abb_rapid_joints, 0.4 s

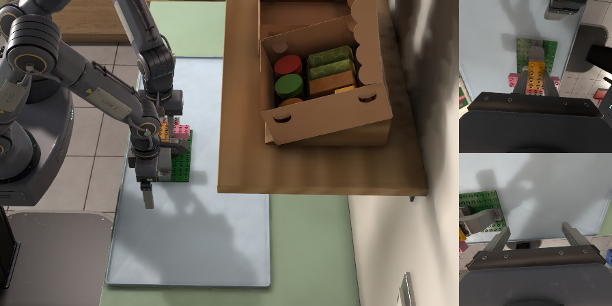R joints -13 33 -14 113 -21 37 18, 421 -201 111, 1 0 -100, 1 -100 0, 110. L joints -22 50 16 94 -36 55 -30, 436 -34 134, 0 0 -100, -100 -1 0, 31. Torso joints 531. Base. Camera 646 -1363 1449, -2 69 -72, 100 2 -1
T_ROB_R: MoveAbsJ [-13.2,32.7,-14.0,113.0,-21.1,36.9,18.1], vmax, fine, tool0;
T_ROB_R: g_MoveTo 109.9;
T_ROB_L: MoveAbsJ [-21.7,50.3,15.8,94.0,-36.3,54.6,-30.1], vmax, fine, tool0;
T_ROB_L: g_MoveTo 30.8;
Set_torso [531.0];
Set_base [0.0,0.0,0.0];

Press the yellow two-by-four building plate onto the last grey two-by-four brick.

T_ROB_R: MoveAbsJ [-13.2,32.8,-14.0,113.0,-21.1,36.8,18.2], vmax, fine, tool0;
T_ROB_R: g_MoveTo 110.0;
T_ROB_L: MoveAbsJ [-21.6,50.5,15.6,94.1,-36.4,54.2,-30.1], vmax, fine, tool0;
T_ROB_L: g_MoveTo 0.0;
Set_base [0.2,0.0,0.0];
